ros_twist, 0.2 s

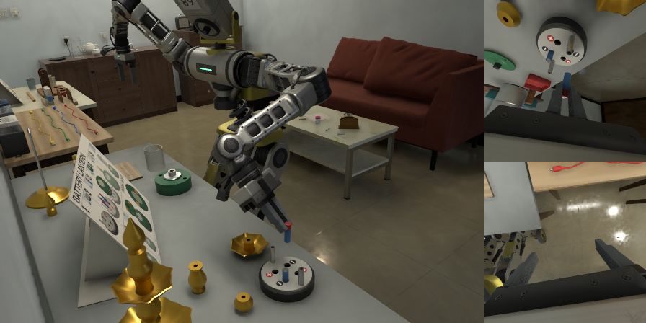R 160 -553 275, 0 0 -100, 0 -100 0, 110. L 383 626 137, -17 64 -75, -96 -28 -1, 13. Base. Camera 904 1127 614, -58 -70 -41, -75 66 -6

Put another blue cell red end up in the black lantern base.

right_twist: {linear: {x: 0.000, y: 0.000, z: 0.000}, angular: {x: 0.00, y: 0.00, z: 0.00}}
right_gripper: {position: 0.110}
left_twist: {linear: {x: 0.016, y: 0.116, z: -0.141}, angular: {x: 0.15, y: 0.10, z: -0.08}}
left_gripper: {position: 0.000}
cmd_vel: {linear: {x: 0.000, y: 0.000}, angular: {z: 0.00}}
